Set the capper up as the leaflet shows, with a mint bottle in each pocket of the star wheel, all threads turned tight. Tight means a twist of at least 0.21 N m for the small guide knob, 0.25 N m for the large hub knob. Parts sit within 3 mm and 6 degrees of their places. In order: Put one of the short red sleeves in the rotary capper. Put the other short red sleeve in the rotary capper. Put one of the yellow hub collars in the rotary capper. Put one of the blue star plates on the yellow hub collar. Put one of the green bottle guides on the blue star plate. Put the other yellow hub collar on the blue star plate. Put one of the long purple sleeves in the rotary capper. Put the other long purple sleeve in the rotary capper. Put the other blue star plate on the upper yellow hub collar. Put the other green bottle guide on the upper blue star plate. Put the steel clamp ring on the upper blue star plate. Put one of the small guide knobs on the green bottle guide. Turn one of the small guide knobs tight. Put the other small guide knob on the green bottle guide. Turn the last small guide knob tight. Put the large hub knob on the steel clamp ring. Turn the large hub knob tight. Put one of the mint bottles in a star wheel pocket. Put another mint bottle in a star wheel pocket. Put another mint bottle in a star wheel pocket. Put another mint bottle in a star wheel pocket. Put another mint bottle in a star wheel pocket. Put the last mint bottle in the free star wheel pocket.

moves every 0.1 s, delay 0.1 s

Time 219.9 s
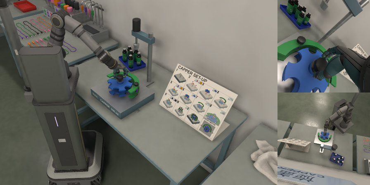C539 R475723567499600500583501555057t513505605i520574605m505575605e396630572

R504501503i500503500m500503500
R505501503500500499500t500495500i500505500m500505500
R505501503
R505500503t500495500i500505500m500505500
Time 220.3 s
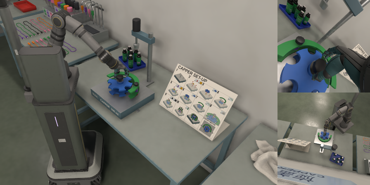C539 R477724568499600500583500555068t512499605i520580606m505579605e397630572

R504500503
R504500510
R503500522
R508500531
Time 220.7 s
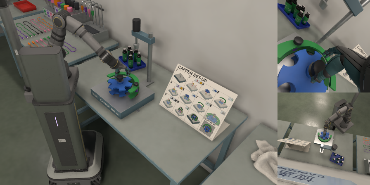C539 R478724569500600500583500555076t512495604i520584605m505583605e398631572

R517500533e508503503
R528500522t501508502
R535500505t498510502
R531500488t495509502
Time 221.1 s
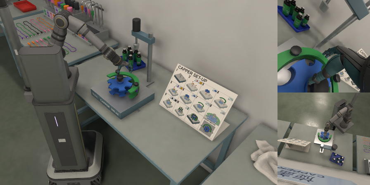C539 R483724578500600500583500555080t519491604i520584605m505583605e400631573

R521500474t492507501
R505500467t490502500
R488500469t491498499
R474500479t493493499
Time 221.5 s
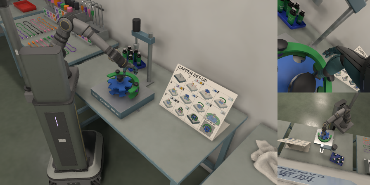C539 R490724571500600500583500555066t513504606i520584605m505583605e406635571

R466500496t497491499
R469500512t502490499
R478500527t506492499
R494500535t509496500
